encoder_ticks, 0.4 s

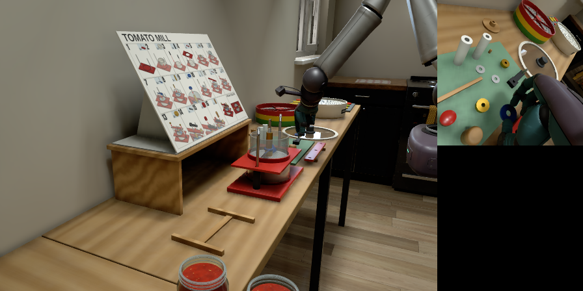R joints 17 31 21 116 -74 46 125, 494 -91 74, 0 0 -100, 42 -91 0, 13, tips 17 27 107, 17 65 108, 6 45 64, -10 42 58, -22 41 53. Torso joints 707. Base. Camera 195 1102 395, 44 -85 -29, -89 -46 0
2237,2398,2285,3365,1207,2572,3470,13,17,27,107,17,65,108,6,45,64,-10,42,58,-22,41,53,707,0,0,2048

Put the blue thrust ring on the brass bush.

2229,2263,2402,3395,1289,2557,3267,0,17,30,106,19,59,106,6,45,64,-11,42,57,-21,40,53,708,0,0,2048
